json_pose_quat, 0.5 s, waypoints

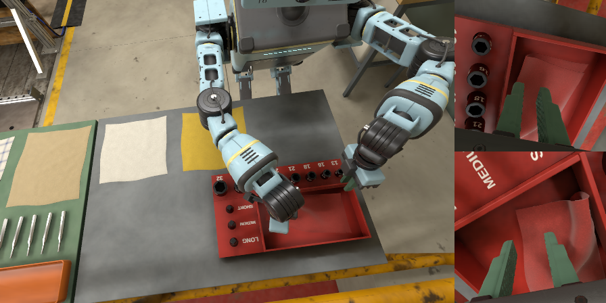R 706 -130 50, 3 8 -100, -96 28 -1, 32. L 648 79 112, 20 -5 -98, 98 0 20, 16. Base. Camera 796 -256 775, -42 0 -91, 13 99 -6
{"right": {"position": [0.706, -0.130, 0.050], "rotation": [0.035, -0.599, 0.800, 0.023], "gripper": 0.032}, "left": {"position": [0.648, 0.079, 0.112], "rotation": [0.090, 0.707, 0.700, 0.055], "gripper": 0.016}, "base": [0.000, 0.000, 0.000]}

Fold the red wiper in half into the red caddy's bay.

{"right": {"position": [0.707, -0.129, 0.022], "rotation": [0.023, -0.591, 0.805, 0.039]}, "left": {"position": [0.648, 0.079, 0.113]}}
